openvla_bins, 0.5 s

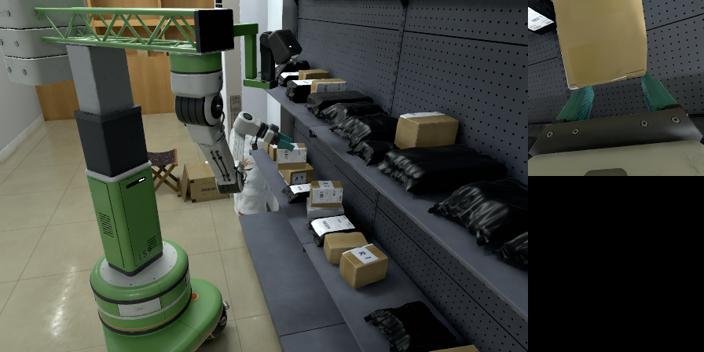R 114 -142 1609, 89 39 24, -5 -44 90, 76. Camera 867, 0 -90 -43

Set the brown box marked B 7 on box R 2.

212 162 98 128 138 133 193
